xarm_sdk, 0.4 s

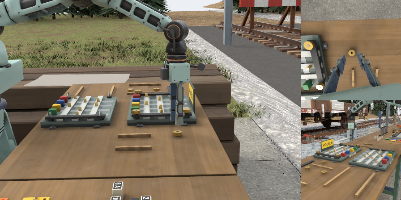R 681 -146 66, -1 -1 -100, 22 -98 1, 44. Base. Camera 573 -1440 439, 2 97 -24, 100 -2 -2
arm.set_servo_cartesian([681.3, -145.5, 66.4, 179.3, 0.5, 12.6])
arm.set_gripper_position(268)
base.move(0.0, 0.0, 0.0)

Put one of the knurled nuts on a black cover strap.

arm.set_servo_cartesian([681.5, -146.0, 63.3, 179.3, 0.5, 12.6])
